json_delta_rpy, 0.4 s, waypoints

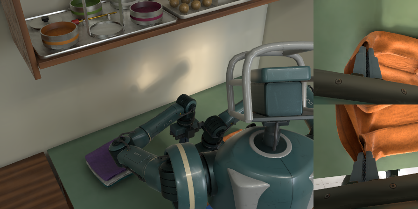R 345 57 98, 13 11 -98, 36 -93 -6, 3. L 456 107 97, -5 5 -100, 36 -93 -6, 3. Base. Camera -544 370 1075, 79 -13 -59, -19 -98 -4

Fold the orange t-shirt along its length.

{"right": {"position": {"x": 4.5, "y": -14.1, "z": 14.5}, "rotation": {"roll": 1.9, "pitch": 1.0, "yaw": -0.5}}, "left": {"position": {"x": 5.4, "y": -15.8, "z": 14.7}, "rotation": {"roll": 1.9, "pitch": 0.9, "yaw": -0.8}, "grip": 0.00}, "base": {"forward": 0.0, "left": -0.1, "turn_left": 0.0}}
